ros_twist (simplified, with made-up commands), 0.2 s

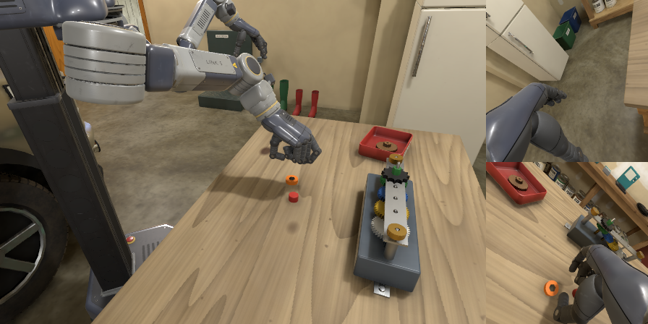R 454 -399 56, 0 -1 -100, 76 -65 0, 23, tips 16 20 106, 16 74 107, 6 44 74, -10 40 66, -21 39 60. L 542 133 186, 0 0 -100, -100 0 0, 96, tips 15 12 123, 21 -106 124, 4 -106 125, -13 -107 122, -28 -104 102. Base. Camera 174 -912 429, 25 81 -53, 95 -32 -5

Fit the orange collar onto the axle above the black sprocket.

right_twist: {linear: {x: -0.002, y: -0.002, z: -0.060}, angular: {x: 0.00, y: 0.00, z: 0.00}}
right_gripper: {position: 0.024}
right_thumb: {thumb_x: 0.000, thumb_y: 0.000, thumb_z: 0.000}
right_index: {index_x: 0.000, index_y: 0.000, index_z: 0.000}
right_middle: {middle_x: 0.000, middle_y: 0.000, middle_z: 0.000}
right_ring: {ring_x: 0.000, ring_y: 0.000, ring_z: 0.000}
right_little: {little_x: 0.000, little_y: 0.000, little_z: 0.000}
left_twist: {linear: {x: 0.000, y: 0.000, z: 0.000}, angular: {x: 0.00, y: 0.00, z: 0.00}}
left_gripper: {position: 0.096}
left_thumb: {thumb_x: 0.000, thumb_y: 0.000, thumb_z: 0.000}
left_index: {index_x: 0.000, index_y: 0.000, index_z: 0.000}
left_middle: {middle_x: 0.000, middle_y: 0.000, middle_z: 0.000}
left_ring: {ring_x: 0.000, ring_y: 0.000, ring_z: 0.000}
left_little: {little_x: 0.000, little_y: 0.000, little_z: 0.000}
cmd_vel: {linear: {x: 0.000, y: 0.000}, angular: {z: 0.00}}
